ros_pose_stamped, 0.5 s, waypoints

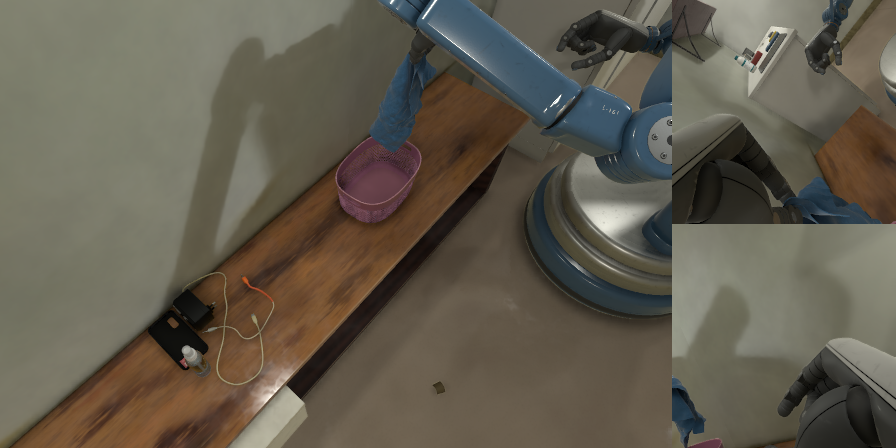R 316 261 272, -3 93 -36, 93 16 34, 22, tips 21 36 176, 22 97 178, 9 62 106, -14 57 94, -30 56 85. L 335 740 426, 34 -1 -94, -36 92 -14, 0, tips 21 -53 177, 24 -73 178, 9 -64 89, -14 -61 79, -31 -59 72. Camera -334 1273 1038, 49 -24 -84, -45 -89 -1
right_pose: {position: {x: 0.3157, y: 0.2606, z: 0.2718}, orientation: {x: -0.453, y: -0.689, z: -0.461, w: 0.327}}
right_gripper: {position: 0.0220}
right_thumb: {thumb_x: 0.0209, thumb_y: 0.0361, thumb_z: 0.1764}
right_index: {index_x: 0.0217, index_y: 0.0969, index_z: 0.1781}
right_middle: {middle_x: 0.0090, middle_y: 0.0619, middle_z: 0.1059}
right_ring: {ring_x: -0.0141, ring_y: 0.0569, ring_z: 0.0935}
right_little: {little_x: -0.0303, little_y: 0.0557, little_z: 0.0846}
left_pose: {position: {x: 0.3355, y: 0.7403, z: 0.4258}, orientation: {x: -0.195, y: 0.966, z: -0.038, w: 0.167}}
left_gripper: {position: 0.0000}
left_thumb: {thumb_x: 0.0214, thumb_y: -0.0527, thumb_z: 0.1771}
left_index: {index_x: 0.0236, index_y: -0.0734, index_z: 0.1784}
left_middle: {middle_x: 0.0089, middle_y: -0.0645, middle_z: 0.0889}
left_ring: {ring_x: -0.0141, ring_y: -0.0605, ring_z: 0.0794}
left_little: {little_x: -0.0310, little_y: -0.0593, little_z: 0.0721}

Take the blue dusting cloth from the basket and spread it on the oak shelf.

right_pose: {position: {x: 0.3166, y: 0.2612, z: 0.2709}, orientation: {x: -0.453, y: -0.689, z: -0.461, w: 0.327}}
right_gripper: {position: 0.0223}
right_thumb: {thumb_x: 0.0211, thumb_y: 0.0359, thumb_z: 0.1765}
right_index: {index_x: 0.0215, index_y: 0.0974, index_z: 0.1782}
right_middle: {middle_x: 0.0088, middle_y: 0.0623, middle_z: 0.1057}
right_ring: {ring_x: -0.0142, ring_y: 0.0569, ring_z: 0.0939}
right_little: {little_x: -0.0295, little_y: 0.0556, little_z: 0.0842}
left_pose: {position: {x: 0.3352, y: 0.7401, z: 0.4262}, orientation: {x: -0.195, y: 0.966, z: -0.038, w: 0.167}}
left_thumb: {thumb_x: 0.0231, thumb_y: -0.0743, thumb_z: 0.1694}
left_index: {index_x: 0.0273, index_y: -0.0529, index_z: 0.1702}
left_middle: {middle_x: 0.0089, middle_y: -0.0641, middle_z: 0.0893}
left_ring: {ring_x: -0.0142, ring_y: -0.0604, ring_z: 0.0796}
left_little: {little_x: -0.0304, little_y: -0.0591, little_z: 0.0725}
